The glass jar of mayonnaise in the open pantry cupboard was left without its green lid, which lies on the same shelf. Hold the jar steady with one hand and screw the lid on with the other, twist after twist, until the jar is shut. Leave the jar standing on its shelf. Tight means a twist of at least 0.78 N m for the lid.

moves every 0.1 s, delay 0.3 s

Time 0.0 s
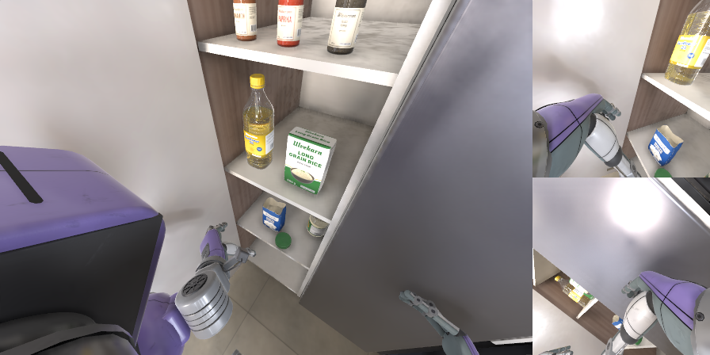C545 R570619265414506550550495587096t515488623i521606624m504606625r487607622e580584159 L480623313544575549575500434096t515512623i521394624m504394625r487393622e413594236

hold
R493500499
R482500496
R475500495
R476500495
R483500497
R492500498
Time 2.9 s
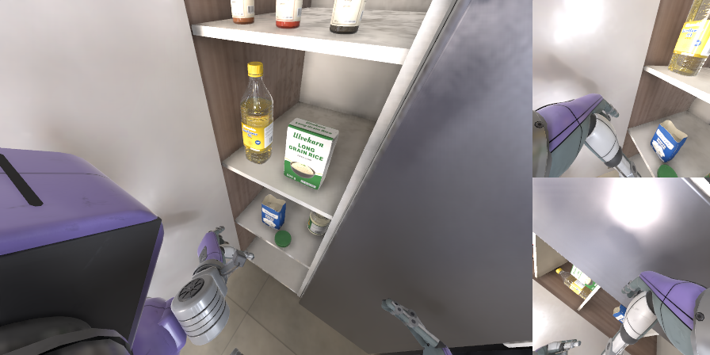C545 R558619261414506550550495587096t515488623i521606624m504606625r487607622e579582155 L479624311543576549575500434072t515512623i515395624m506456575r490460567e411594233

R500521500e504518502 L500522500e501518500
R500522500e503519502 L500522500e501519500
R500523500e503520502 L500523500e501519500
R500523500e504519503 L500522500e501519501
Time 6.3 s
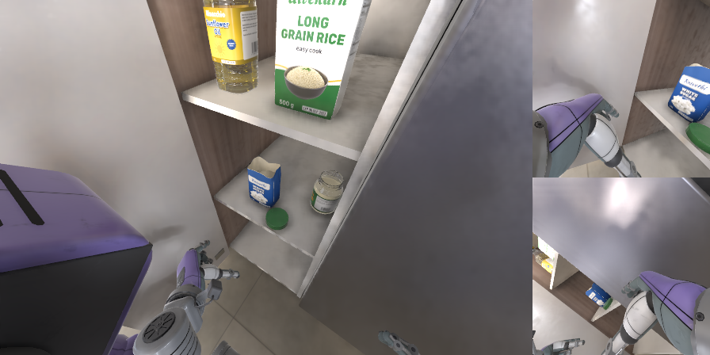C545 R549616248414506550550495587096t515488623i521606624m504606625r487607622e582569148 L472620303546570554574503433072t515512623i515395624m506456575r490460567e404584224

L540439523533522484500e502509522
L545442511531528487500e502509524
L547451500528533492500e501508526
L546466492522534498500e501507527
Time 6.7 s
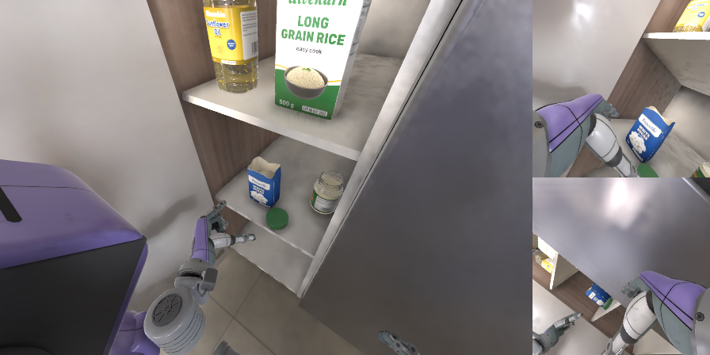C545 R550616248414506550550495587096t515488623i521606624m504606625r487607622e582569148 L488593319573524564560523423072t515512623i515394624m506456575r490460567e405587232

L543482488517534505500e502506528
L535499490510530512500e501504527
L526513496505524517500e501503527
L518520503501518519500e501502526
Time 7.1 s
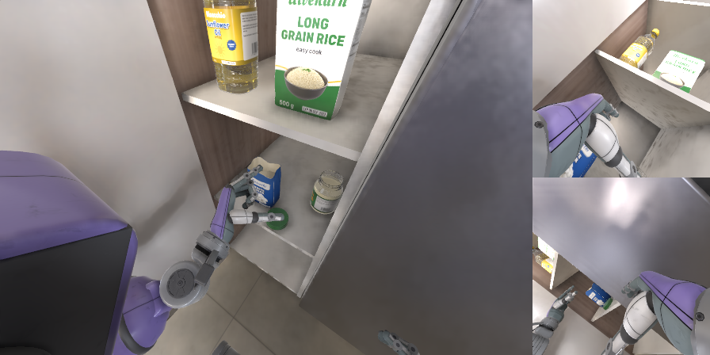C545 R550616248414506550550495587096t515488623i521606624m504606625r487607622e582569148 L508577316596504527522548415072t515512623i515394624m506456575r490460567e406591242

L509524509499512520500e501501522
L503524514497506519500e501500518
L499521515497502516500e501500514
L497514513498500511500e501500509
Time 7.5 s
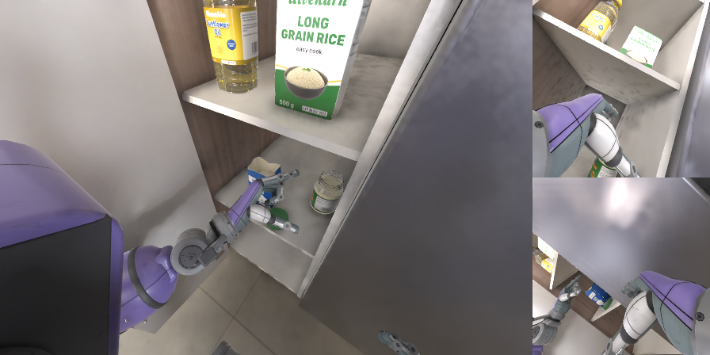C545 R549616248414506550550495587096t515488623i521606624m504606625r487607622e582569148 L516584315597525502489552415072t515512623i515394624m506456575r490460567e406592252

L497509509499499507500e501500505
L498504504499499504500
hold
L500500500500500500500
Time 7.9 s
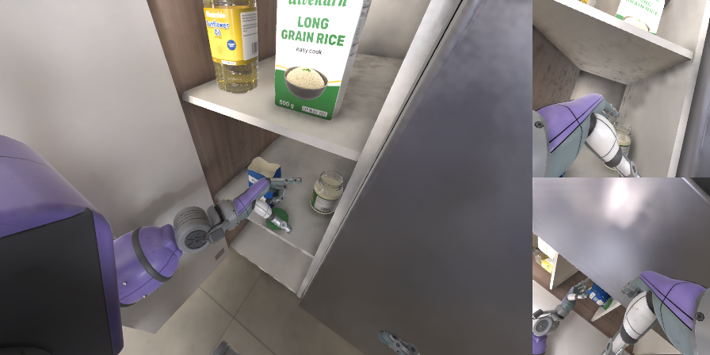C545 R549616248414506550550495587096t515488623i521606624m504606625r487607622e582569148 L515592320590544498476546414072t515512623i515394624m506456575r490460567e407592257

hold
R499500501 L501500501t500498500i500501500
R492500506498501501500 L508498507498500501500t500495501i500504501
R482499513495502502500 L518497515495501503500t500495501i500504501
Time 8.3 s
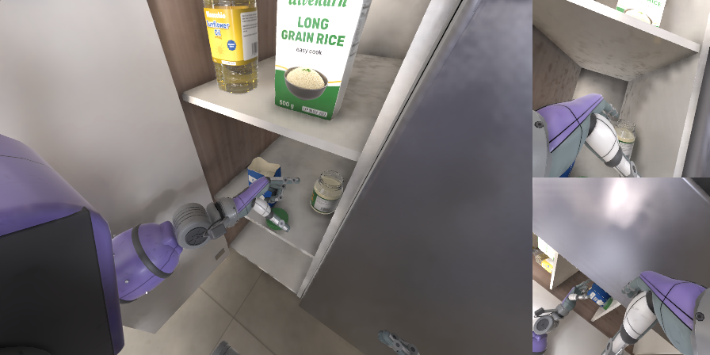C545 R550616248414506550550495587096t515488623i521606624m504606625r487607622e582569148 L515593321589546498475545414072t515512623i515394624m506456575r490460567e407592257

R472498520492503502500 L527495524492502506500t500495502i500506502r500499499
R466497525490505503500 L533495530490502508500t500488503i500513503m500500498r500499498
R463496528490506503500 L536495534488502509500t500497501i500504501m500500499r500500499
R463496529490506503500 L536497534487502510500t500487501i500513501m500501498r500500499
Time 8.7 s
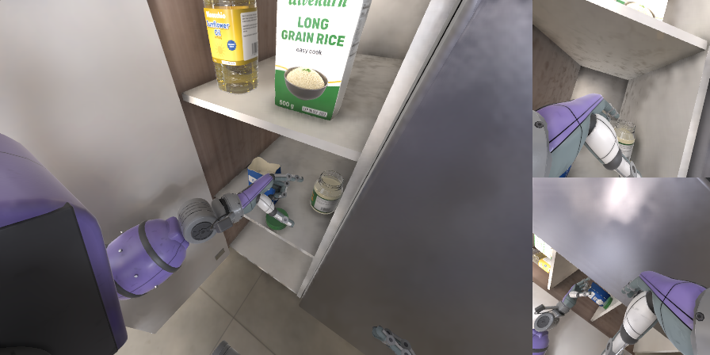C545 R543616253415507552552501585096t515488623i521606624m504606625r487607622e579572148 L522592326587549494472538412064t515507624i515399625m506456575r490460567e415596264

R465496530490507502500 L534498534487502511500t501474500i501525500m500500497r500500497
R467497529490507502500 L532499532486501511500t502463498i502536498
R474498524492506501500 L525500525488501510500t500513498i500486498m500500502r500500502
R482498518494505501500 L517501518492501507500i498473498m500500502
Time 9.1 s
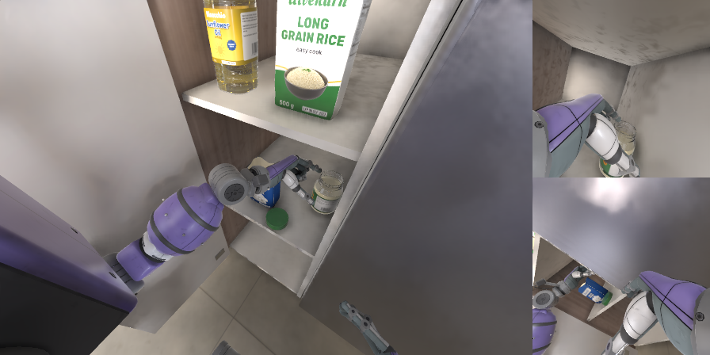C545 R529614264418511557558514580096t515488623i521606624m504606625r487607622e569583150 L535591338580557483466520408047t515496626i516412627m506456573r490460565e434597285

R489499511496504500500 L509501511495500504500m500500502
R494500505 L504501505498500502500m500500501
hold
hold
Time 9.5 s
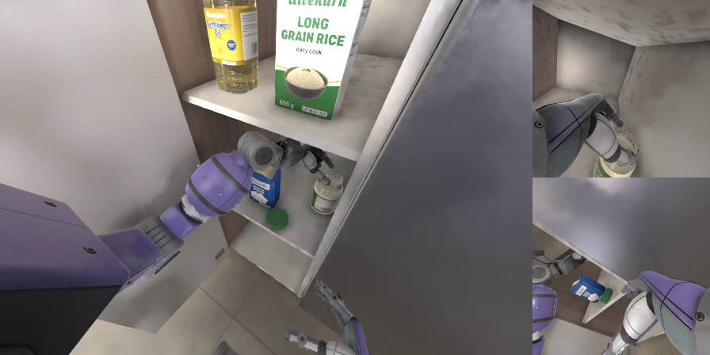C545 R520613273423515562564523573096t515488623i521606624m504606625r487607622e556592153 L544591347572563472463502407051t515498626i515408626m506456573r490460566e445593296

L500500500
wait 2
L504507499503500507500
L507513498505500514500t500498500i501503500
L508514497506500516500t500493500i501509500
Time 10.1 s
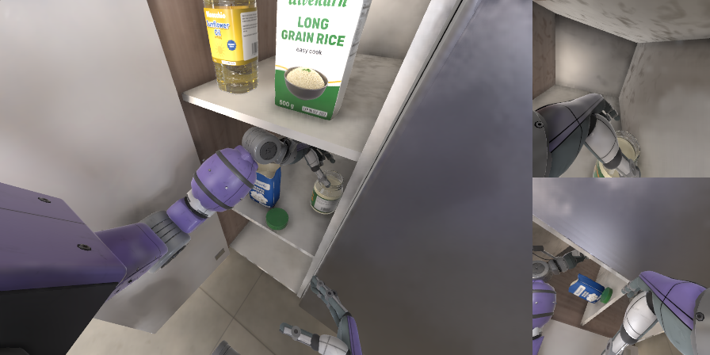C545 R519614274424516563565524572096t515488623i521606624m504606625r487607622e555592154 L544592348572564472463500407059t515504625i515403625m506456574r490460566e446593297

L506511497506500514500t499489500i500512500
L504507498503500509500t500489500i500512500
L502503500t500490500i500505500
L500502500t500491500i500505500
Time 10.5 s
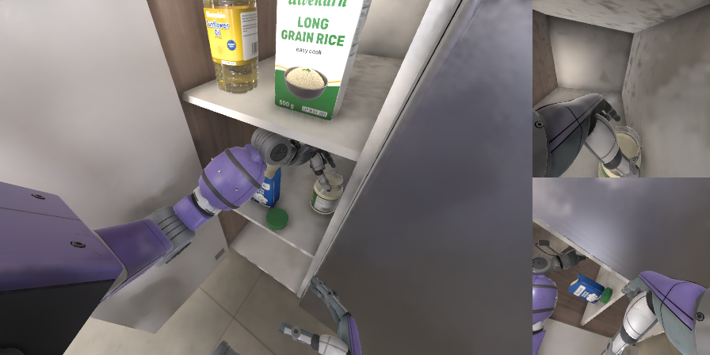C545 R519614274424516563565524572096t515488623i521606624m504606625r487607622e555592154 L546597347558579478463500407048t515497625i515412625m506456574r490460566e450591300

Li500510500m500500499r500500499
Lt501482498i502521497m500500497r500500497
R500500501 Lt502472496i503529494
L500501500m500500497r500500497
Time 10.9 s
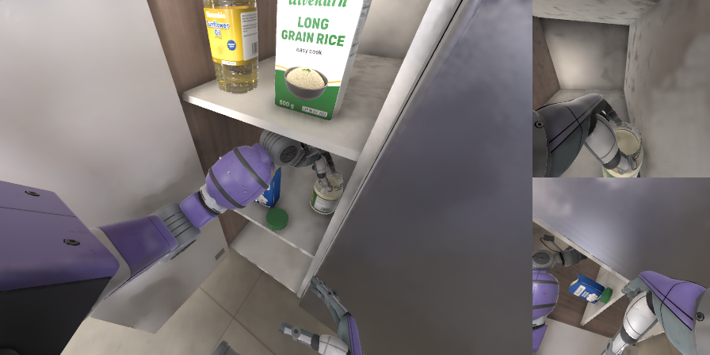C545 R519614274424516563565524572096t515488623i521606624m504606625r487607622e555592154 L547598347555581478463500407040t515492625i515417625m506456574r490460566e451590300

L500501500t501470495i502530494m500500497r500500497
Lm500500497
Lm500500497r500500497
hold
